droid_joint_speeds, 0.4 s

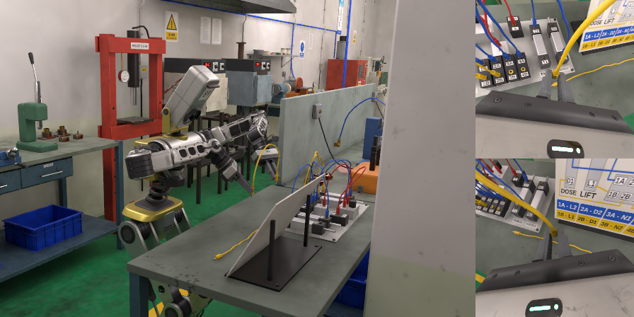R joints 104 54 -90 128 70 -64 53, 459 -111 182, 62 34 -71, 48 -88 0, 13. L joints 125 57 -113 132 71 -54 58, 448 136 176, 63 -31 -71, -44 -90 0, 13. Torso joints 354. Base. Camera 1210 -1585 672, -47 86 -22, 87 49 4

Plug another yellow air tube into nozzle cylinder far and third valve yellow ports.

[0.04, -0.64, 0.05, -0.76, 0.08, -0.05, -0.07, 1.00, 0.04, 0.11, -0.01, 0.01, -0.13, -0.30, 0.33, 1.00, 0.000, 0.000, 0.000, 0.000]
